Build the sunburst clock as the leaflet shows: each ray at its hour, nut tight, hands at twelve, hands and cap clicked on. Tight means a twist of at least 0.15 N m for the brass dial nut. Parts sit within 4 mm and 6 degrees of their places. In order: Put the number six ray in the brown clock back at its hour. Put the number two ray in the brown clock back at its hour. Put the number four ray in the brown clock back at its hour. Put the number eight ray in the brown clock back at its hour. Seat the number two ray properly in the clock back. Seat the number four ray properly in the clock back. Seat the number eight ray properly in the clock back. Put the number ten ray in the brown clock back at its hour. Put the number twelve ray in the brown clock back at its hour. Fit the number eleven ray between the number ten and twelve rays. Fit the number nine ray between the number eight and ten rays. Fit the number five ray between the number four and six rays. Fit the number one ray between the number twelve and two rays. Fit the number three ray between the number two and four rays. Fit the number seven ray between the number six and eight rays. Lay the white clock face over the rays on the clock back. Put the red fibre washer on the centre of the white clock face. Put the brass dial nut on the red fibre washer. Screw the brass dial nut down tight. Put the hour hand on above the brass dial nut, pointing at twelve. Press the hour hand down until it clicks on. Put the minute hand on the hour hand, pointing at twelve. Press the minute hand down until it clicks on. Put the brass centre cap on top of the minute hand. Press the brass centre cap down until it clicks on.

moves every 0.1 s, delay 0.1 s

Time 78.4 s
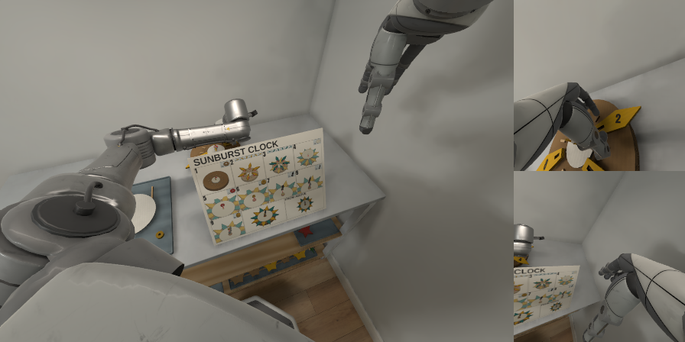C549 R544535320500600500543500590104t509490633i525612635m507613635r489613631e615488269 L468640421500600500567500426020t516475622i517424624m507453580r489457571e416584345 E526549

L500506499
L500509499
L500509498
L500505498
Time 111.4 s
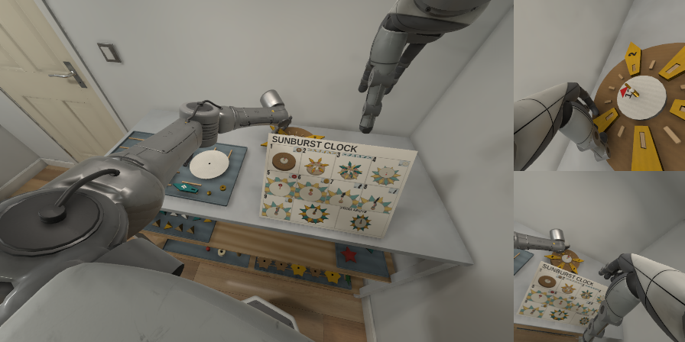C549 R544535320500600500543500590104t509490633i525612635m507613635r489613631e615488269 L530644444485598511428497430024t515476623i517421624m507452570r489454562e462572356 E526549

L478473487499509500500t500499500i500502500m500500507r500502507e463480506
L460473478499516499500m500500506r500501506e439478504
L447481472498521498500m500500505r500500504
L442490470497524498500r500500503
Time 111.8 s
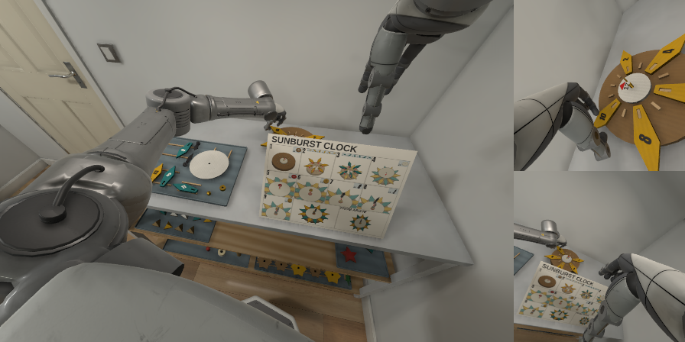C549 R544535320500600500543500590104t509490633i525612635m507613635r489613631e615488269 L518634438488598514418498443022t515476623i517423624m507452577r489456569e444564358 E526549

L441495469497524499500m500500502
L442497469496522499500m500500501
L442498469496520499500
L442498469496519499500
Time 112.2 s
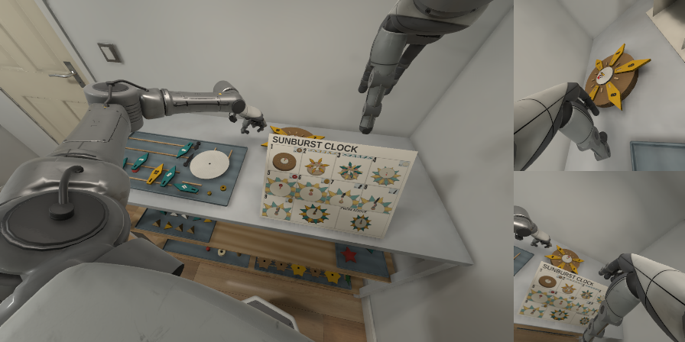C549 R544535320500600500543500590104t509490633i525612635m507613635r489613631e616488269 L493632425494599514404498474022t515476623i517423624m507453580r489456571e416558353 E526549

L441499468496518500500
L441499468496516500500e466491480
L442499469496513500500e468490478
L442499470496512500500e470491477
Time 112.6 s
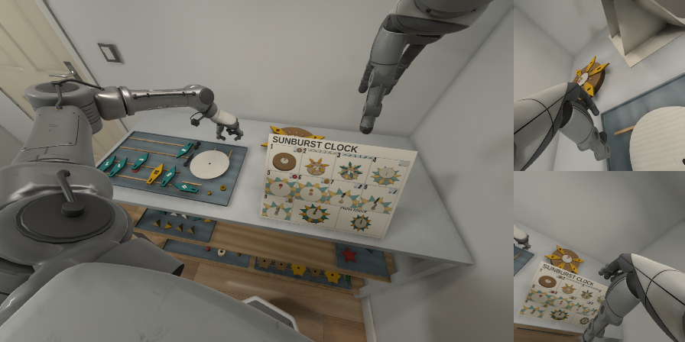C549 R544535320500600500543500590104t509490633i525612635m507613635r489613631e616488269 L468632412498599512400498499022t515476623i517423624m507453580r489456571e397553343 E526549

L442501469496510500500e473489478
L443502469496508500500
L442501470496507500500
L441502470496505500500
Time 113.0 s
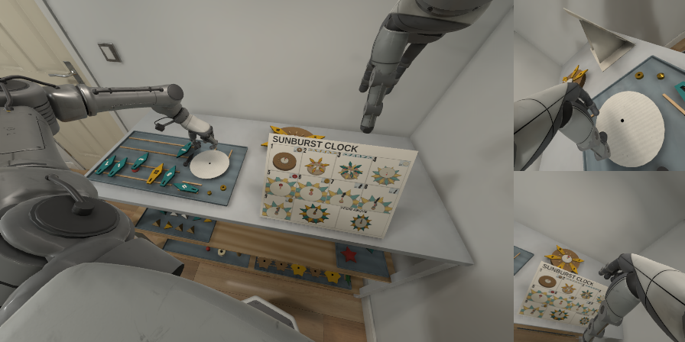C549 R545535320500600500543500590104t509490633i525612635m507613635r489613631e616488269 L443633399500600508401499512022t515476623i517423624m507453580r489456571e384547331 E526549

L441503469497504500500
L442504469497503500500
L443506469496503500500
L443508470
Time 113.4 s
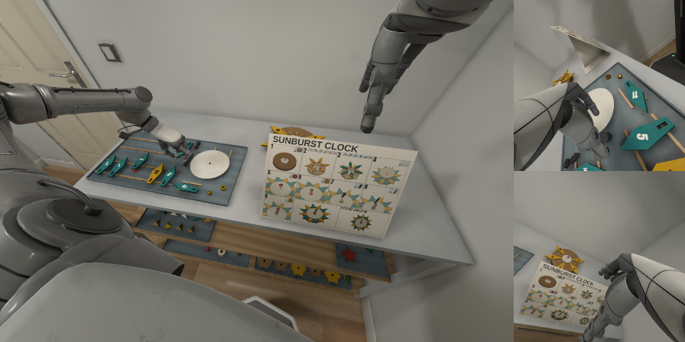C548 R545535320500600500543500590104t509490633i525612635m507613635r489613631e616488269 L418635386501600505402500518022t515476623i517423624m507453580r489456571e375540321 E526549

L446512472497501500500
L452515475497501501500e496501495
L468516482498501501500e499505500
L483515490
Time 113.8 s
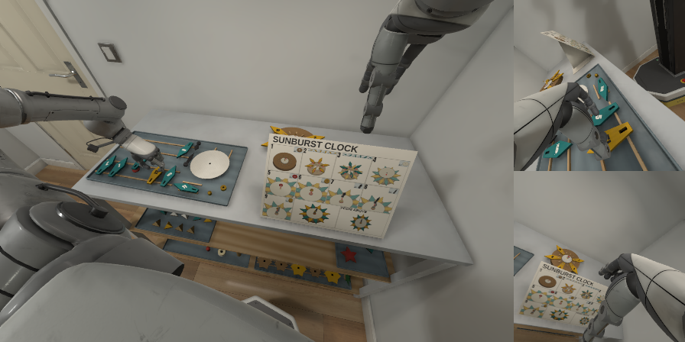C548 R545535321500600500543500590104t509490633i525612635m507613635r489613631e616488269 L396641375500600501402500520022t515476623i517423624m507453580r489456571e371537315 E526549

L493510495
hold
hold
hold
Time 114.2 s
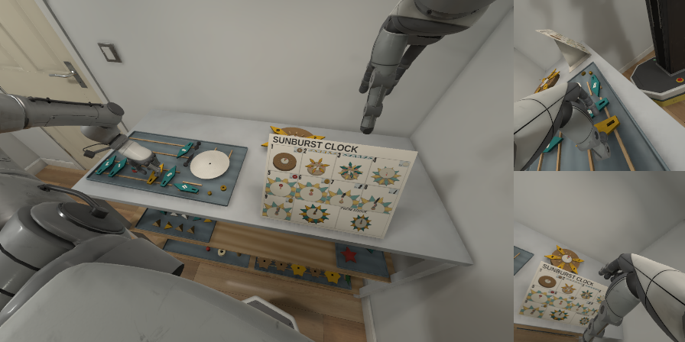C549 R545536320500600500543500590104t509490633i525612635m507613635r489613631e616488269 L394645373500600500402500520022t515476623i517423624m507453580r489456571e371539315 E526549

hold
hold
L502499500
hold
L501498499
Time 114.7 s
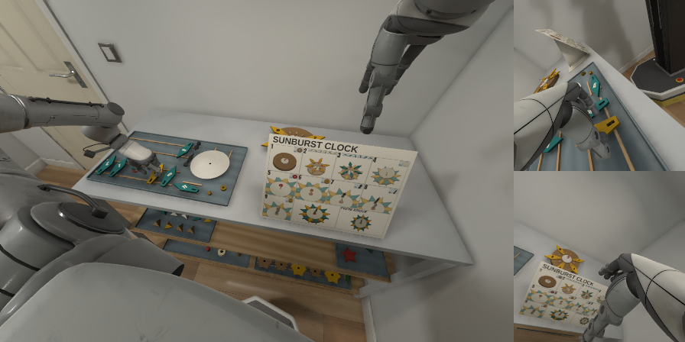C548 R545535320500600500543500590104t509490633i525612635m507613635r489613631e616488269 L394645373500600500402500520022t515476623i517423624m507453580r489456571e371539315 E526549

hold
hold
L500506499
L500513500
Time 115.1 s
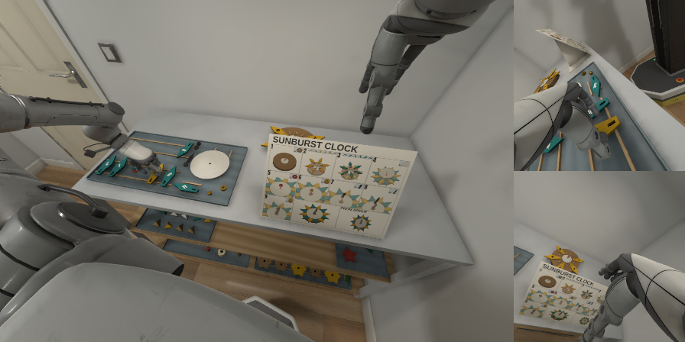C548 R545536320500600500543500590104t509490633i525612635m507613635r489613631e616488269 L394644373500600500402500520022t515476623i517423624m507453580r489456571e371539315 E526549

L500514500
L500510500500500500500
L501505499
hold
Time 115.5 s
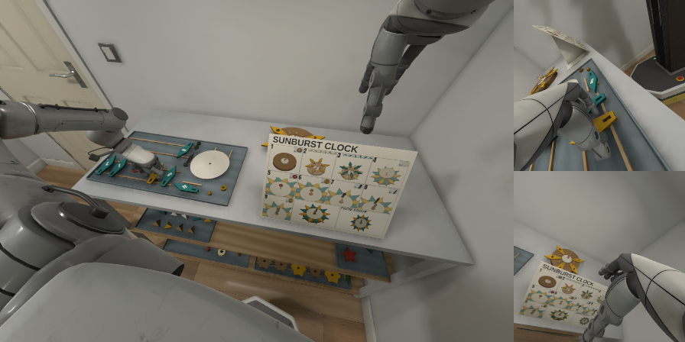C549 R545536320500600500543500590104t509490633i525612635m507613635r489613631e616488269 L394650374500600500402501520022t515476623i517423624m507453580r489456571e372544316 E526549

hold
hold
Lt500498500i500502500
Lt501495500i501505500
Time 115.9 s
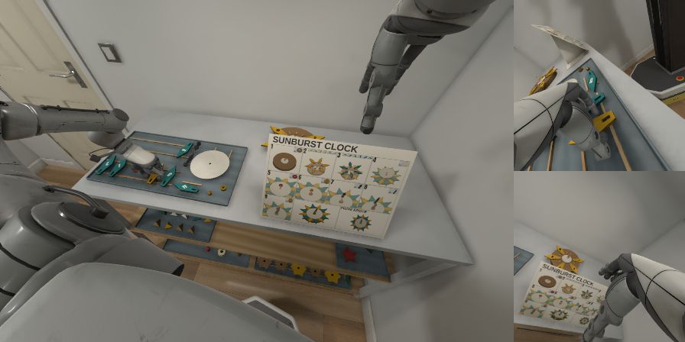C548 R545535320500600500543500590104t509490633i525612635m507613635r489613631e616488269 L394651374500600500402500520022t515475623i517423624m507453580r489456571e372545317 E526549

Lt501495500i501505500
Lt501494500i501506500
Lt500498500i500503500
Lt500497499i500503499
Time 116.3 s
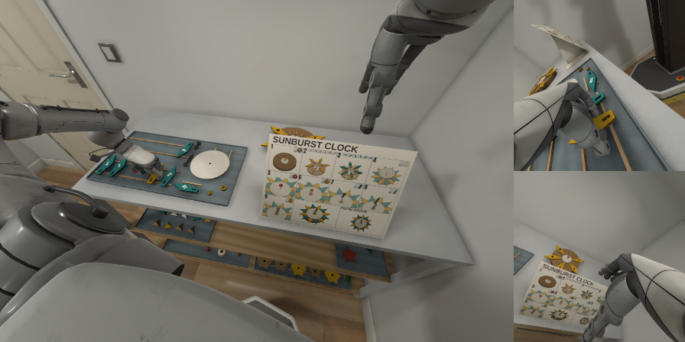C548 R545536320500600500543500590104t509490633i525612635m507613635r489613631e616488269 L394651374500600500402500520014t516471623i518428624m507453580r489456571e372544317 E526549

L500497499t500495498i500505497m500500497r500500497
L500489499
L503478500t500494498i501506498m500500496r500500497
L516467506m500500497r500500497
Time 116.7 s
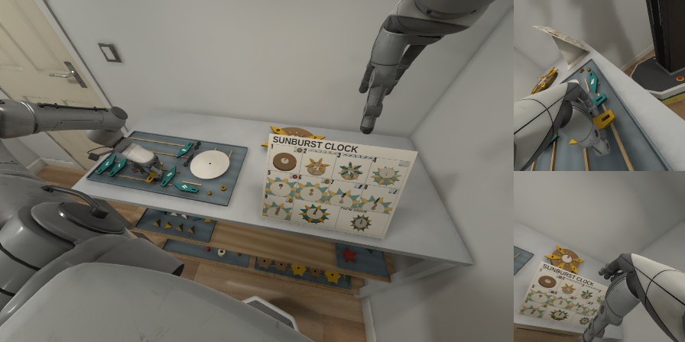C549 R545536320500600500543500590104t509490633i525612635m507613635r489613631e616488269 L394648374500600500402500520014t516470622i518429623m507453577r489456568e372543316 E526549

L530462514501500500500t500494499m500500497r500500497
L543469521502500500500t500494499m500500497r500500497
L552480526502500499500
L555489528502499499500t500494499m500500497r500499497e513513520
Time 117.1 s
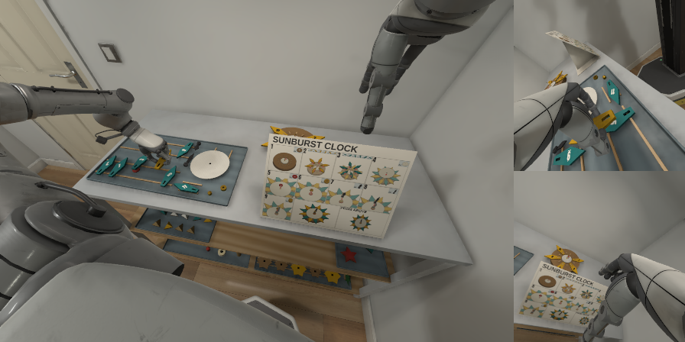C548 R545535321500600500544500590104t509490633i525612635m507613635r489613631e616488270 L408634382500600502402500520013t516470622i518429624m507453573r489456565e372537317 E526549

L556493528503498499500
L557493527503498499500
L557493527503497499500t500494498m500499499r500499499
L554496526503497499500
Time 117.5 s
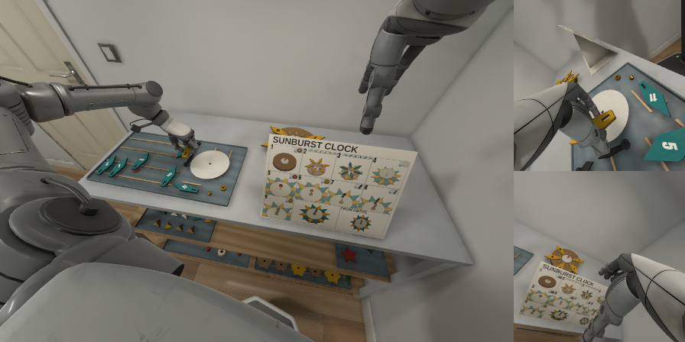C549 R545536320500600500544500590104t509490633i525612635m507613635r489613631e616488269 L433631395501600505402500518013t516470622i518429624m507453571r489455562e378543325 E526549

L548501523503497499500
L532509515503497500500
L515514506e512511511
L504510500
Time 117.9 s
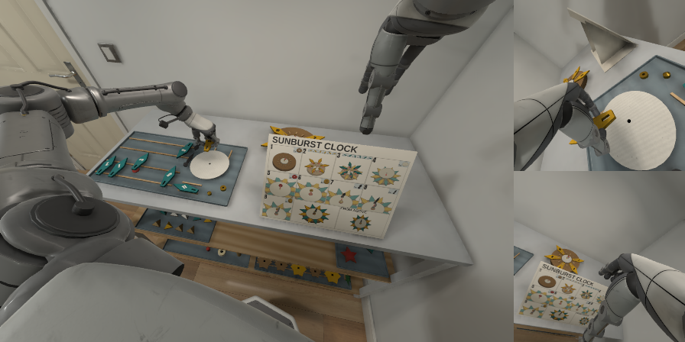C549 R545536320500600500544500590104t509490633i525612635m507613635r489613631e616488269 L450634404501600507401500514014t516470622i518429624m507452570r489454562e386551334 E526549

Lt500495499
hold
hold
B500501499
